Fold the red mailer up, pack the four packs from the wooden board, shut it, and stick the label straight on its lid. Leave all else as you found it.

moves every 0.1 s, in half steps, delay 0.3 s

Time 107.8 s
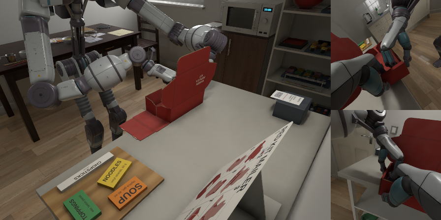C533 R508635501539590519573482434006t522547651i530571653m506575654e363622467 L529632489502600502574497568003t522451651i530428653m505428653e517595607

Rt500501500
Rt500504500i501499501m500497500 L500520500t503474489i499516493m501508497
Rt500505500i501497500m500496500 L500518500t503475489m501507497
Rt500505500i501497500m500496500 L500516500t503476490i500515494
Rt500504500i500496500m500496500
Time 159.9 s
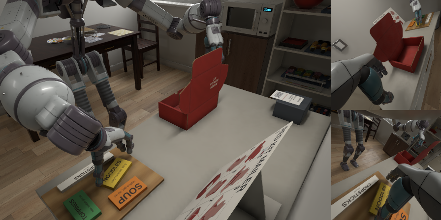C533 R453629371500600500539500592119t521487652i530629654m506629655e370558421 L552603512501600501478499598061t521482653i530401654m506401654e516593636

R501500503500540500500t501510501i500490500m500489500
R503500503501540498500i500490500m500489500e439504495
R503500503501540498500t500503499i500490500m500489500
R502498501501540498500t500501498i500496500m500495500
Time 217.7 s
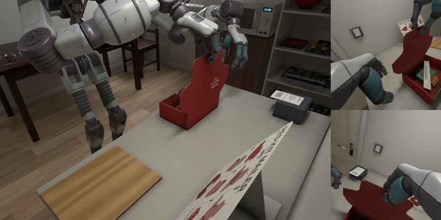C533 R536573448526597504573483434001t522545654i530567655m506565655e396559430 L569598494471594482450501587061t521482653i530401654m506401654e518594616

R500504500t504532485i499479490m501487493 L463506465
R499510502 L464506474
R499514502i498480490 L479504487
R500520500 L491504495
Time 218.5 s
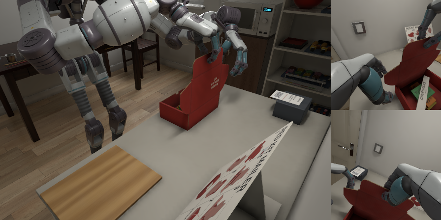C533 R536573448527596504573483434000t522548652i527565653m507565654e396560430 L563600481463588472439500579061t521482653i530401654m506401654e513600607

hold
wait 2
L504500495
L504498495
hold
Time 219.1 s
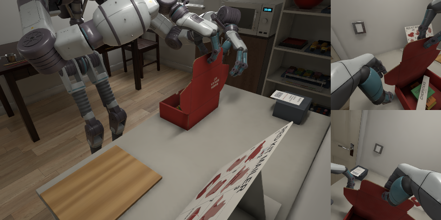C533 R536573448526596504573483434000t522548652i527565653m507565654e396560430 L563600481463588472439500579061t521482653i530401654m506401654e514600606

L503500497
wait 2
R501520498499510502500t503531486i502479490 L483502513498498499500
R501520498499516502500 L464502526497494497500
R500518500499520502500t504532486m500488494 L453504535494492494500
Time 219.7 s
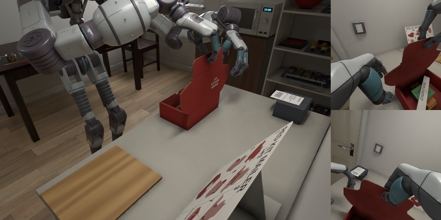C533 R536573448526596504573483434000t522548652i527565653m507565654e396560430 L563600481463588472439500579061t521482653i530401654m506401654e514600606

R502518501500520500500 L450500530492490491500
R503518499500514500500 L443504519493490489500
L439504505495490490500i500505500
R503518499501494503500e493498496 L438504490495490490500
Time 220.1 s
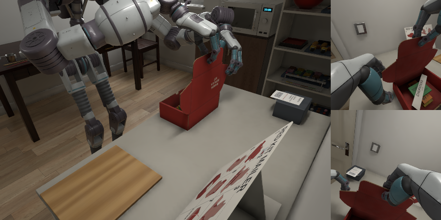C533 R536573448527596501566482427000t522548652i531564654m507566655e398561431 L556600486467589467436504576062t521482653i529399654m506401654e509606616

R503518499501484503500 L440504476494490485500i501506500
R503518497499478502500 L445506463496488480500i501506500
R503518497500476500500 L452506453500484473500i501506500
R503518499502476501500 L464508444502482469500
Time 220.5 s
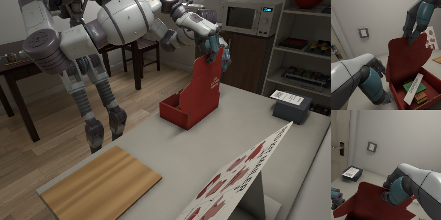C533 R536573448527596501565482426000t522548652i532564654m507566655e398561431 L546600487476589462431512571062t521482653i529398655m506401654e503610621

R503518499502478501500 L474508437502480469500i501501500
R503518499502486501500 L489506436502484475500
L503504440501490484500i501498500
L509502461i501497500
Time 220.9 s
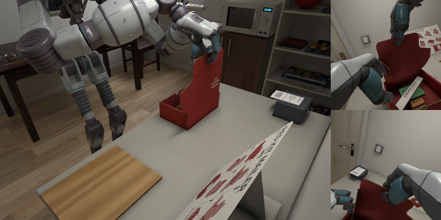C533 R536573448526596505577482438000t523548652i532566654m507564654e394560429 L536602478500591459426527562059t521483653i529406654m506401654e495618612

L506504481501498496500i500497500
Lm501496501
L503502499502502501500m501494501
L501502523501508509500
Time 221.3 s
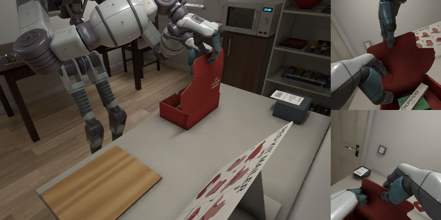C533 R536574447526596506579482441000t524549652i532566654m507564654e394560429 L536602469511591460425534557058t521483653i530404654m505405654e493620605

L503500549499514516500m501493501
R501518503499504502500 L513500563499516523500
R501518503499510502500 L523500560500518525500m499500500
R501518503499514502500 L533498548500518527500i499499500m499502499
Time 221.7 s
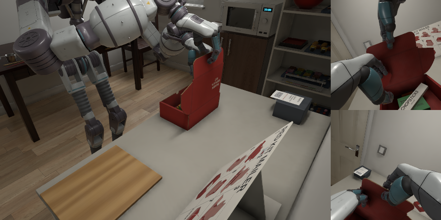C533 R536574447527596506579482441000t524548652i532566654m507564654e393560429 L536602470510591460425533557060t521483653i530402654m506403654e493619606

R504518501501514503500 L543498541500518527500
L556498535502516526500i500499500m500502500
R503518499499504502500 L560496528504514520500
L543498516502510513500
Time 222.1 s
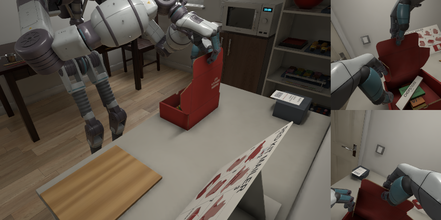C533 R536573448527596505575482437000t523549652i532566654m507565654e394561429 L538601482491591459428522565061t521483653i530402654m506400655e498616618

hold
R502518501
hold
hold
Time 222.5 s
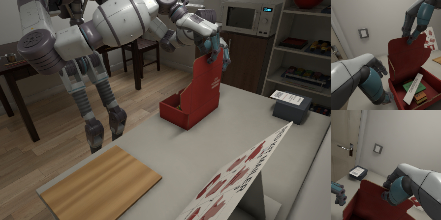C533 R536573447527596503573482434000t523549652i532565654m507565654e395561430 L548600488474589462432511573061t521483653i530401654m506401655e504609621

hold
L503504499
L503506499
hold
hold
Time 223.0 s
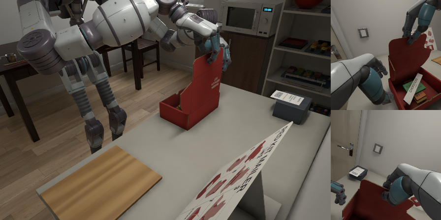C533 R536573448527596503573482434000t523549652i532565654m507565654e396561430 L547600488474589462432511573061t521483653i530401654m506401655e504610621

hold
R502516501501500503500t500516494i498489495m500494497
R502514501t500501500i500499500m500499500
R504512499t500499500i500501500m500501500
R503510499
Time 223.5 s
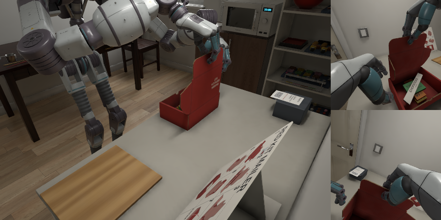C533 R536573448527596503573482434000t523549652i532565654m507565654e396561430 L547601488474589462432511573061t521483653i530401654m506401655e504610621

R502506501t500500499i500501499m500501499 L502502501
R497498497t500500499i500501500e495492496 L504494499
R476496475t500496500i500505500m500505500e471492486 L516464490503498499500
R453496449504498499500t499490500i500510500m500513500e443494475 L530430478504498495500t500498500i500502500m500502500
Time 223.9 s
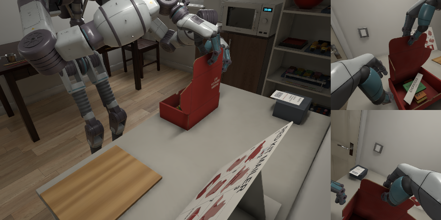C533 R536574447526596504573483434001t523546653i532567654m507567655e396561430 L548601488474589462432511573061t521483653i530401654m506401655e504610621

R436500425511494499500t499487501i499512500m500514500e418500469 L537412464507496492500t500495500i500505500m500505500
R429502414517490499500t499487501i499513501m500513500e407502470 L538414454508494488500t500491500i500508500m500509500
R426500411521488499500t499488501i498512501m499511501e404500473 L536414447509492486500t500490500i500510500m500506500
R427502413522488497500t499489500i499511500m499511500e406500478 L526420445509492486500t500496500i500505500m500505500
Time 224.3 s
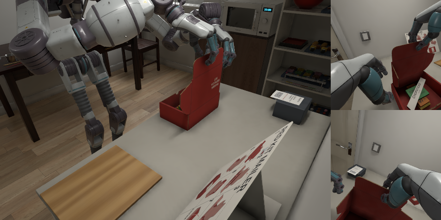C533 R530573442526596506574484434015t522540652i532574654m506575654e391559427 L552591486476590463432511572059t521482653i530402654m506402655e508606617

R430516418521488499500t500489500i499511500m500511500 L496442436509492486500t500497500i500505500m500504500
R434534426521488499500t500489500i500511500m500510500 L462466422509494484500t500502500i500499500m500501500
R445566444521488499500t500493500m500507500 L437486416509494484500t501494499i500505499m500502499
R460588462522488497500t500497500 L426498417509494486500t500499500i500501500m500502500
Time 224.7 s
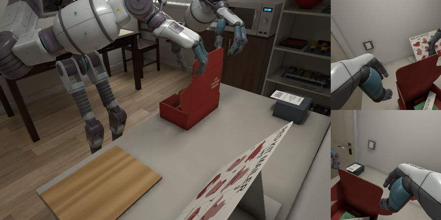C533 R516574424526594521579491439044t521525653i530589654m506590655e372559422 L559574475486594468429513569042t521473653i530411654m506410655e517595602

R479596487517490499500 L425504419505494491500t500499500m500501500
R492588504511494499500e484534511 L432504425t500492498i500505499m500504499
R503570518 L459502453t499500500i500500501m500501500
R503552516 L484504484501500498500t500497500i500503500m500504500
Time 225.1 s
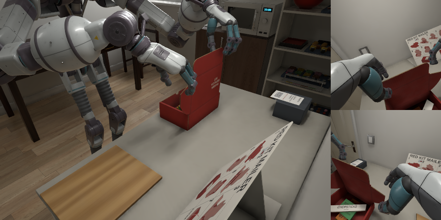C533 R505587415525590537584499445061t521517653i530598655m506598654e359565422 L547572459496596474427516567037t522471653i530414654m506413654e517591586

R503524511 Li500502501m500504501
R500510506 Lt500498501i500505500
Lt500497501i500505500m500505500
L501502498498500499500t500497501i500506500m500505500
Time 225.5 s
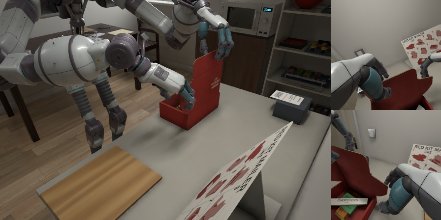C533 R505600417524588540585501447061t521517653i530598655m506599654e357571424 L539572450498597474427516566032t521468653i530416655m506416654e514591576

Lt500495500i500505500m500505500
Lt500494500i500505500m500505500
Lt500494500i500506500m500505500
Lt500495500i500506500m500505500
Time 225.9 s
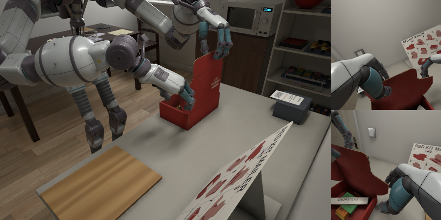C533 R505600417524588540585501447061t521517653i530598655m506599654e356571424 L539572450499596473427517566022t522465654i530423655m506422655e514591576

L500500500t500494500i500506500m500505500
Lt500494500i500506500m500505500
Lt500494500i500506500m500506500
Lt500494500m500505500
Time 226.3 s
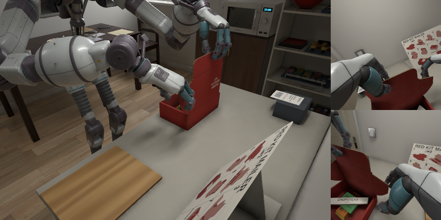C533 R505600417524589540585501447061t521517653i530598655m506599654e356571424 L540572450499596473427517566008t522458654i530430655m506429655e514591577

Lt500491497i500507497m500502498
Lt502478491i499515493m501505496
Lt504467484i499522489m501509494
L500500500t504466484i499524489m501510495
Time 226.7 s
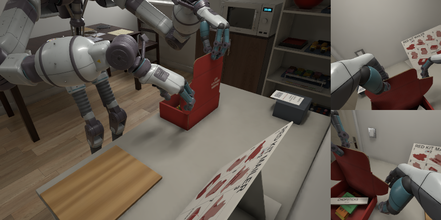C533 R505600417524589540585500447061t521517653i530598655m506599654e356571424 L540572450499596473427517566000t522454654i530434656m506434655e514591576

L500504500i500524488m500510495
L500510500i502525488
L500516500
L500520500
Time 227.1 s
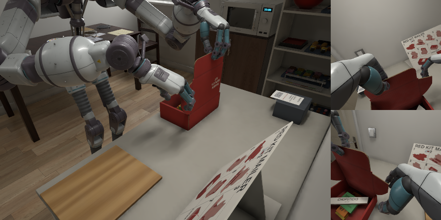C533 R505600417524589540585501447061t521517653i530598655m506599654e356571424 L540572450499596473427517566000t521451653i527434655m506434653e514591577

hold
L501520498
hold
hold
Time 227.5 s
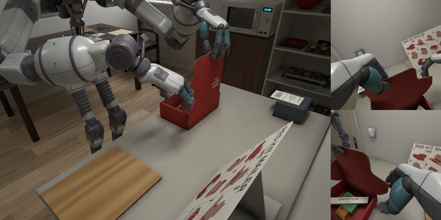C533 R505600418524589540585500447061t521517653i530598655m506599654e356571424 L539573451499596472427518566000t521451653i529434655m505434653e514592577

hold
hold
hold
R504498495
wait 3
R487502515499502497500 L501520498502494501500
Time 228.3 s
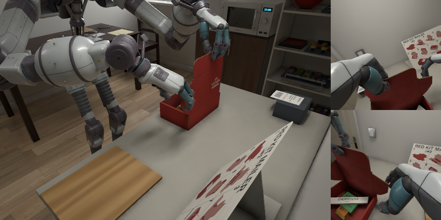C533 R505600417524589540585500447061t521517653i530598655m506599654e356571424 L539573451499596472427518566000t521451653i529434655m505434653e514592577

R470502532495504496500 L501520498502486501500e494506498
R462504545492508493500 L499520497502480501500e494506494
R467502550492510493500 L499520497502480501500
R477504558492510493500 Lt505467485i500524489m502511495
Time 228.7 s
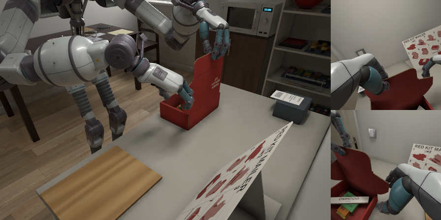C533 R503600419526589539584499446061t521517653i530599655m506599654e355571424 L540573451500596472425518564000t521451653i529435655m505434653e513592577

R493504561492508493500i500496500
R509506564487510494500i500495500 L503520497502508501500
R522508562483512494500i500494500 L503520497502516501500
R535510560478514495500i500494500 L503520497502522501500
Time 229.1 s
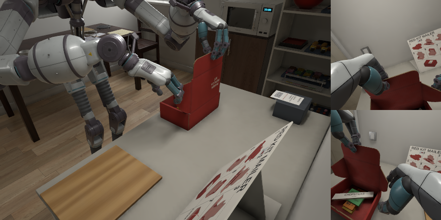C533 R497601431534589530579490440063t521517653i530602655m506599654e344575426 L539573451502596473419518556000t521451652i529435655m506432654e513592575

R547510551472516497500i501495499 L503520497502522501500
R554510541469518498500e578538525 L503520497501524503500
R560510528468520500500e584532525 L503520497499522502500
R563506512477516501500e581522522 L503520497500516500500
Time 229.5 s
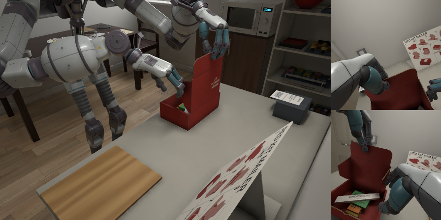C533 R502602441539591516573480435060t521517653i529597655m506599654e347581429 L539573451500596473426518565000t521451653i529434655m507434654e514591577

R561506501485508499500i501502501e568512518
R540504492i501503501 Li500526487m500508496
R519504494497500501500i500503500
Rm501504501
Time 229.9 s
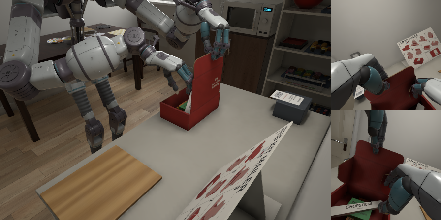C533 R513603445540591494565467431058t521517653i530595654m505597654e363588434 L540573451497596472434519573000t522451653i528434655m507435653e515591579

R501502498i499501500m501505501
R475500498508494501500m501506501
R451498495516488501500 L499520497503500503500
R438498484520484502500m501504500 L497520497504494501500
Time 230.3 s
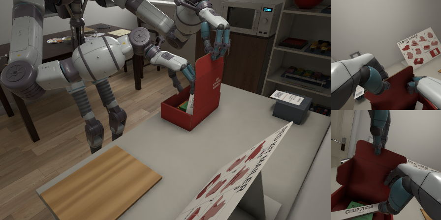C533 R516603444540591492564466431059t521517653i530598654m505595654e368588435 L540573451497596472434519573000t523451653i530433655m506436653e515591580

R440498476525482502500i500501500m500499500 L497520497502490501500
R450498465528482503500e425458471 L499520497502488501500t502467484m500506497
R460498453528482503500e438452471 L499520496502488501500
R471496440526484504500e454450474 L499520496502490501500
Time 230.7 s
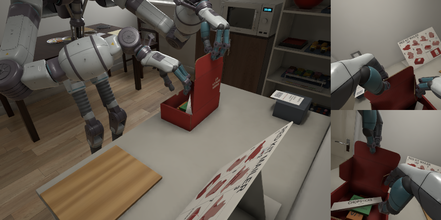C533 R506602444540592504569473433062t521517653i530598655m507601655e358586432 L540573451497596472432518571000t523451653i530434655m506436653e515591579

R477498436523486506500
R488496454513490504500
R496502480 L501520496
hold
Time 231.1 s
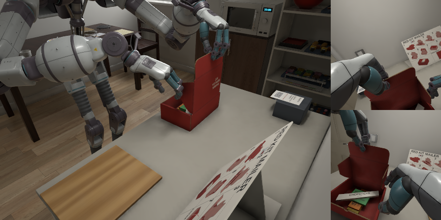C533 R498601435536590525577486438061t521517653i530599655m506599655e345578427 L540573451499596472427519566000t522451652i530434655m506434653e514592578

hold
hold
hold
hold
R501504498
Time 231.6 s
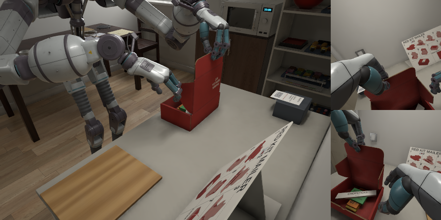C533 R497601432534589529579490440061t521517653i530599655m506599655e343574426 L540573451499596472427519566000t522451652i530434655m506434653e514592578

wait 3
R514472477502500507500t500504500i500497500m500496500 L492510504495496488500
R528442461503500516500t500505500i500495500m500495500 L484502510487492477500
R544426455504500527500m500495500 L478504516481492469500
R554440465503500535500t500507499i500495499m500497499 L475508519480494466500
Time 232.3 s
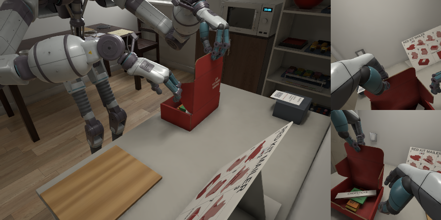C533 R497601432534589529579490440061t521517653i530599655m506599655e343574426 L540573451499596472427519566000t522451652i530434655m506434653e514592578

R561444469504498539500t500499500i500499500m500499500 L472514522480496466500
R557448474504498539500t500502500i500498500m500498500 L474518523478498465500e475546563
R537464485502500526500t500498500i500501500m499500500 L474524521478498465500e471546564
L475530519480496466500m501510495
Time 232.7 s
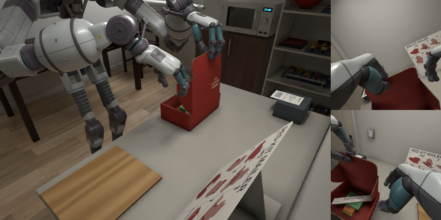C533 R503589424519593532580504440051t521523653i530593654m506594655e359565422 L536573453519590462429540559000t522451652i530434655m506433654e511599585

Rt500499500i500501500m500501500 L476534515480494466500
R497504497 L479540512480494466500
L485546508480496466500
L490550505480494466500t504469485i499526488m500512493e440552543
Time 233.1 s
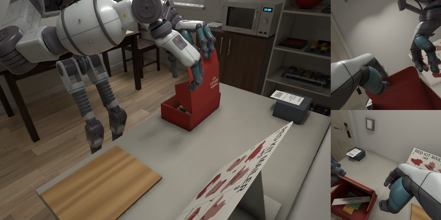C533 R511582421501594534578521441050t521523653i530593654m506593654e377556422 L532575457540576449440564549000t522450652i530433655m506433654e505608597

L492554504480494466500
L496556501479492468500
L498552499479492468500
L498550499479492468500e440536510
